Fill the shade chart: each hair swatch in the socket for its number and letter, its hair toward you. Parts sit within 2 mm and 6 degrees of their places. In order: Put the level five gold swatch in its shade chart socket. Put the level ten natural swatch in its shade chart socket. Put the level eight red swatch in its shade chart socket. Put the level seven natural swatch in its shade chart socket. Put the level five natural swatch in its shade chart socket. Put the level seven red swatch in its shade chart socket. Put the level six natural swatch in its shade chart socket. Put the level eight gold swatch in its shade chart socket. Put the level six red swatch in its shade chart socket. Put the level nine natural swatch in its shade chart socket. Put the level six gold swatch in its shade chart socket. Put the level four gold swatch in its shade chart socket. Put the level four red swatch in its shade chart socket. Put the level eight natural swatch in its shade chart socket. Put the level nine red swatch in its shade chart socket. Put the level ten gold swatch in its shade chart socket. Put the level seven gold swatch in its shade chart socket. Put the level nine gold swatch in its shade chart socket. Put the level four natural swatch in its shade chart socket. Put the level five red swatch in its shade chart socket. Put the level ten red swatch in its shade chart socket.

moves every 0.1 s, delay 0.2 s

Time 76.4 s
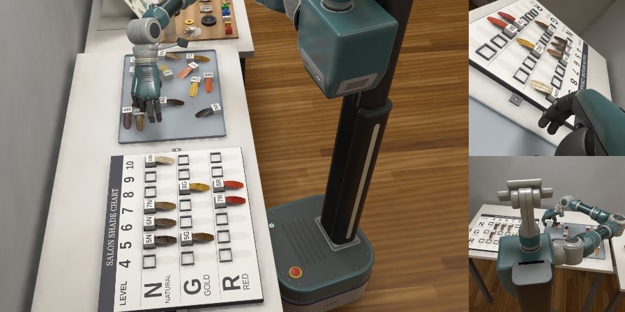C547 R445746527501600498503498400035t514522624i524572626m507572625r490540566l479539560e481698621

R481500552501501500500e518494520
R480499552501501500500
R480499552501502500500
R480499551
R480499551501501501500
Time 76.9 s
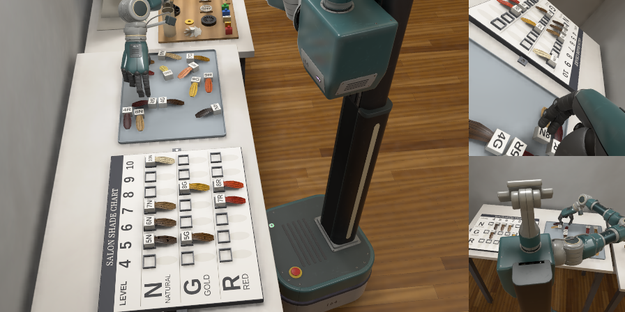C547 R435746554500600499502499400035t514522624i524572626m507572625r490540566l479539560e491695633

R480499551500501501500
R481499551
R482501550501501500500
R484503543
R489509529501501500500
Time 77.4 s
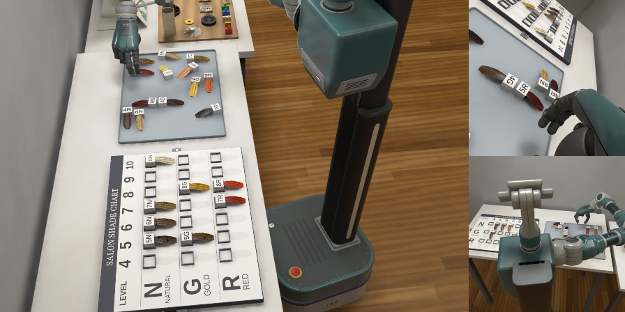C547 R424746581499600498500498400035t514522624i524572626m507572625r490540566l479539560e496694637

R495511515
R499507505
hold
hold
hold
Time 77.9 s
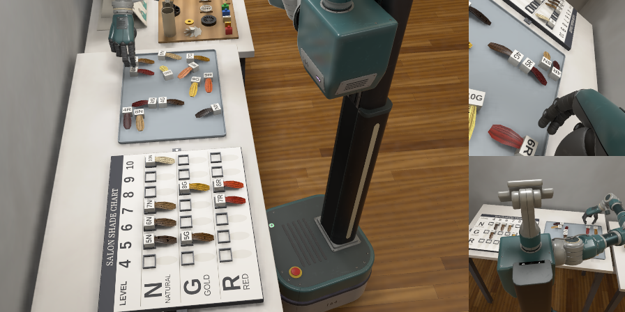C547 R420750592500600499498499400035t514522624i524572626m507572625r490540566l479539560e496695636

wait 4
R502507499e500500499
R502516499e498500498
R502522499e497503497
R501520500500500501500t501502501i499496500m500497500e497507497
R501514500t501504501i499494500m500495500
